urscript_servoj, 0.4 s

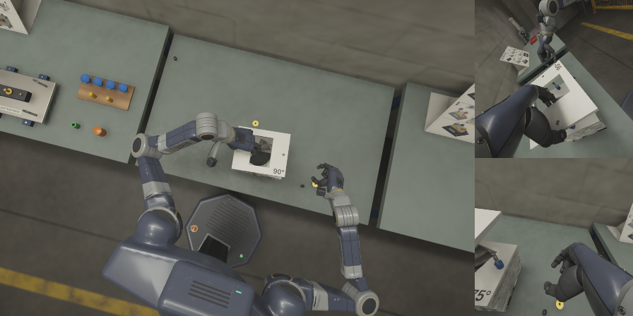R joints 66 73 -81 108 69 -60 49, 509 -178 226, 0 43 -90, 100 0 0, 19, tips 15 23 124, 15 70 126, 6 44 74, -10 40 66, -22 39 59. L joints 46 72 -55 103 91 -91 -18, 441 121 296, 0 -2 -100, -34 94 -2, 56, tips 15 -11 124, 24 -82 125, 6 -82 125, -10 -43 56, -22 -42 51. Torso joints 604. Base. Camera 300 71 1278, 10 5 -99, 49 -87 0
servoj([1.1495, 1.2682, -1.4084, 1.8802, 1.1972, -1.0556, 0.8471]) # right
rq_move(204) # right
set_thumb([0.015, 0.023, 0.124]) # right
set_index([0.015, 0.070, 0.126]) # right
set_middle([0.006, 0.044, 0.074]) # right
set_ring([-0.010, 0.040, 0.066]) # right
set_little([-0.022, 0.039, 0.059]) # right
servoj([0.7987, 1.2500, -0.9645, 1.7997, 1.5809, -1.5838, -0.3153]) # left
rq_move(106) # left
set_thumb([0.015, -0.011, 0.124]) # left
set_index([0.024, -0.082, 0.125]) # left
set_middle([0.006, -0.082, 0.125]) # left
set_ring([-0.010, -0.043, 0.056]) # left
set_little([-0.022, -0.042, 0.051]) # left
set_torso([0.604])
set_base([0.000, 0.000, 0.0000])

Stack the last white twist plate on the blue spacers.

servoj([1.1569, 1.2687, -1.4076, 1.8873, 1.1998, -1.0585, 0.8465]) # right
set_index([0.016, 0.069, 0.126]) # right
set_little([-0.021, 0.039, 0.059]) # right
servoj([0.7996, 1.2503, -0.9617, 1.8085, 1.5819, -1.5813, -0.3092]) # left
rq_move(146) # left
set_thumb([0.017, -0.044, 0.117]) # left
set_index([0.023, -0.065, 0.123]) # left
set_middle([0.005, -0.065, 0.121]) # left
set_little([-0.021, -0.041, 0.052]) # left
set_base([0.011, 0.030, -0.0950])
